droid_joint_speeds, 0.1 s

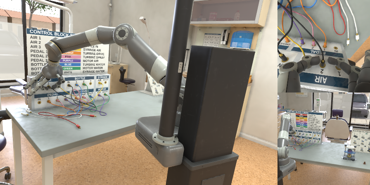R joints -33 48 18 62 -49 62 -71, 687 491 974, 41 9 -91, -36 93 -7, 20, tips 0 -22 157, 30 124 157, 0 21 160, -30 125 157. Torso joints 692. Base. Camera -573 540 1283, 87 -44 -24, -43 -90 10

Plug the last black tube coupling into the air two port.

[0.00, -0.11, 0.01, 0.09, 0.01, 0.03, 0.01, 0.88, 0.000, 0.000, 0.000, 0.000, 0.000, 0.000, 0.000, 0.000, 0.000, 0.000, 0.000, 0.000, 0.000, 0.000, 0.000, 0.00]
